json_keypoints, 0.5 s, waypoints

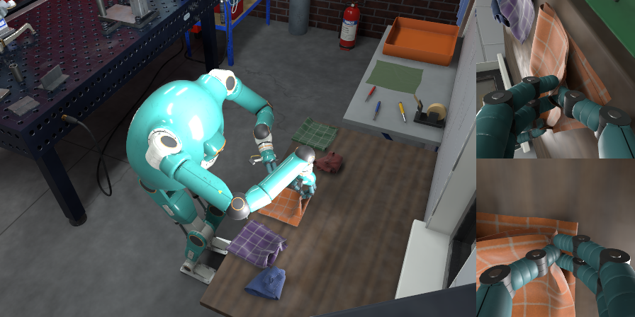R 536 -4 825, 1 11 -99, 100 0 1, 0, tips 0 -4 142, 12 6 145, -12 6 145. L 417 -6 824, 53 -69 -49, -24 44 -87, 0, tips 0 5 143, 12 -5 145, -12 -5 145. Base. Camera 800 -1060 2078, -33 63 -70, 91 42 -4
{"right": {"points": [534.9, -17.3, 944.1, 526.3, -4.0, 824.8, 546.3, -3.9, 825.0], "thumb": [0.0, -4.3, 142.0], "index": [11.5, 5.9, 144.9], "middle": [-11.5, 6.5, 145.2]}, "left": {"points": [353.1, 77.2, 883.2, 414.5, -1.3, 815.5, 419.2, -10.0, 832.9], "thumb": [0.0, 4.6, 143.1], "index": [11.5, -5.0, 145.2], "middle": [-11.5, -4.9, 145.0]}, "base": [0.0, 0.0, 0.000]}

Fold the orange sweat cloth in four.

{"right": {"points": [539.2, 2.3, 933.0, 530.4, 7.2, 813.0, 550.4, 7.3, 813.2], "thumb": [0.0, 11.6, 133.0], "index": [11.5, -8.6, 137.6], "middle": [-11.5, -8.1, 137.9]}, "left": {"points": [356.0, 89.7, 880.2, 415.8, 12.9, 809.3, 421.4, 4.1, 826.3], "thumb": [0.0, -12.9, 132.9], "index": [11.5, 9.7, 137.9], "middle": [-11.5, 9.3, 138.0]}}
